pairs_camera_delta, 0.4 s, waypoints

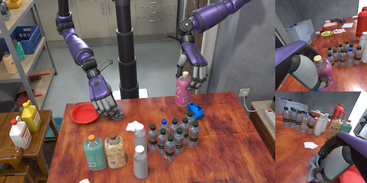R -147 109 1611, 42 78 46, 14 45 -89, 67, tips 27 37 217, 37 128 219, 7 132 219, -22 130 213, -48 133 191. L 278 -47 1461, -23 91 35, -55 -42 72, 67, tips 26 -36 217, 37 -129 219, 7 -129 219, -21 -122 213, -49 -126 191. Camera 1132, -4 -78 -63

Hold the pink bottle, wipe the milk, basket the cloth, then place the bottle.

R: position x=+0 y=+5 z=+5 rotation rx=+0.0 ry=+0.1 rz=+0.1 grip=-20 thumb thumb_x=+0 thumb_y=+10 thumb_z=-1 index index_x=+0 index_y=-10 index_z=-1 middle middle_x=+0 middle_y=-9 middle_z=+0 ring ring_x=+0 ring_y=-10 ring_z=+0 little little_x=+0 little_y=-10 little_z=+0 | L: position x=+0 y=+0 z=+0 grip=-14 thumb thumb_x=+3 thumb_y=-29 thumb_z=-6 index index_x=-1 index_y=+19 index_z=-4 middle middle_x=+0 middle_y=+10 middle_z=-3 little little_x=+0 little_y=+0 little_z=+0
